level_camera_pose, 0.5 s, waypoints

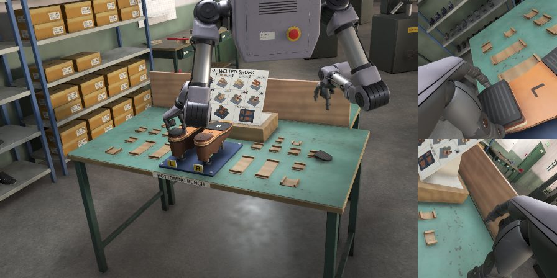R 486 617 1751, 0 99 16, -23 -16 96, 55, tips 15 -1 124, 25 94 125, 5 43 74, -11 40 66, -27 38 59. L -200 678 1679, 5 100 3, 93 -3 -36, 43, tips 15 -6 124, 24 -85 126, 5 -44 66, -12 -42 58, -27 -39 53. Base. Camera 837, -3 40 92, 100 7 0
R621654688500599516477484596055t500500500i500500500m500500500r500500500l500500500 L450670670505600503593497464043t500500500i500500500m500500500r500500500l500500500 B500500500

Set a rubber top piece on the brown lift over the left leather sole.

R621654688500599516477484596056i500501500m500500499 L450670670505600503593497464029t501494500i500505500r500501501l500501501
